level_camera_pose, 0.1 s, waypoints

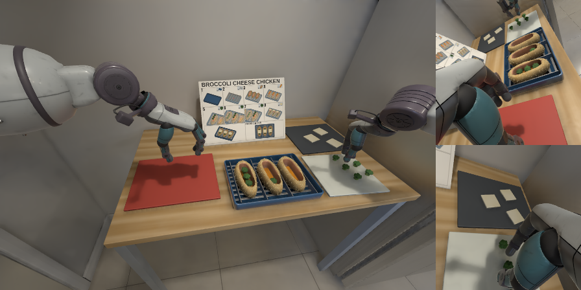R 476 405 468, -4 100 -6, 43 7 90, 14, tips 22 34 153, 23 82 155, 8 54 93. L -106 339 396, -1 100 -1, -90 -1 -43, 67, tips 22 -14 153, 30 -101 155, 6 -102 155. Base. Camera 1368, 0 61 79, 100 0 0
R619601367496600494543507590014t500500500i500500500m500500500 L473585349499600499410499457067t500500500i500500500m500500500 B500500500

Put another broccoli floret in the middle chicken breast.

R625603369499600498548503588014i501500500 L474585349499600499410499457068i500501500m500499500
